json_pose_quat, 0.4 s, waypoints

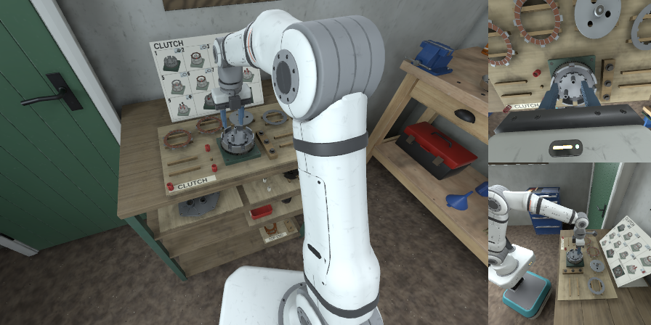R 562 249 121, -1 0 -100, 41 -91 0, 45. Camera 0 157 569, 65 6 -75, 10 -100 0
{"arm": {"position": [0.562, 0.249, 0.121], "rotation": [0.000, -0.978, -0.211, 0.003], "gripper": 0.045}}

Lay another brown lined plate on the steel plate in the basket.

{"arm": {"position": [0.626, 0.321, 0.094], "rotation": [0.000, -0.979, -0.206, 0.003], "gripper": 0.048}}
